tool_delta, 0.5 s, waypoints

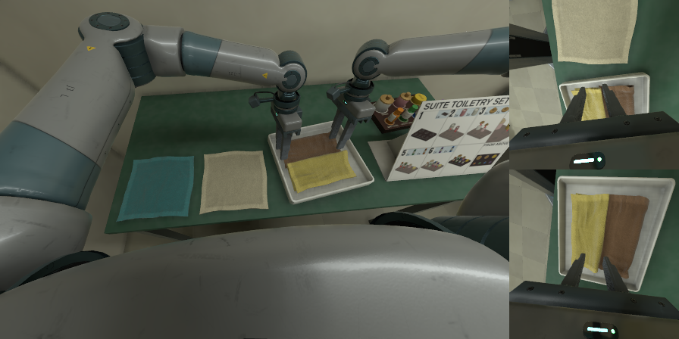R 290 516 375, 5 98 -20, -21 21 96, 43. L 92 516 332, 5 98 -20, -22 20 95, 41. Base. Head -7 63. Camera 648, 0 89 45, 100 0 0

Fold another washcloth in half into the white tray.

R615487506491501507500 L613499503491501507503 B500500500
